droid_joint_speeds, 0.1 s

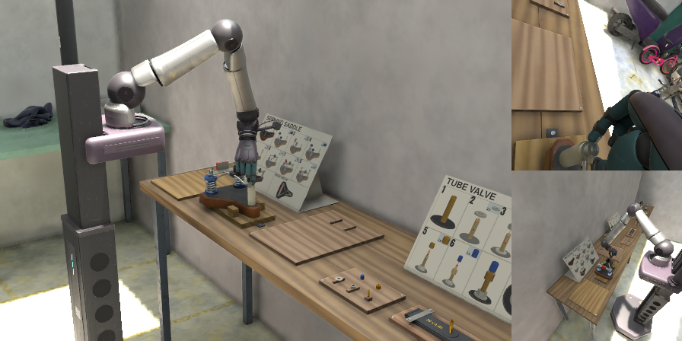R joints 26 63 31 99 115 -70 -9, 448 -115 138, 1 -1 -100, -57 -82 0, 5, tips 3 31 123, 18 58 125, 7 44 71, -10 40 63, -21 39 57. Torso joints 892. Base. Camera -670 -1841 867, 52 79 -32, 83 -55 -1

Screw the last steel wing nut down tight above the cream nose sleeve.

[0.00, 0.00, 0.00, 0.00, 0.00, 0.00, 0.00, 0.96, 0.000, 0.000, 0.000, 0.000, 0.000, 0.000, 0.000, 0.000, 0.000, 0.000, 0.000, 0.000, 0.000, 0.000, 0.000, 0.000, 0.000, 0.000, 0.00]
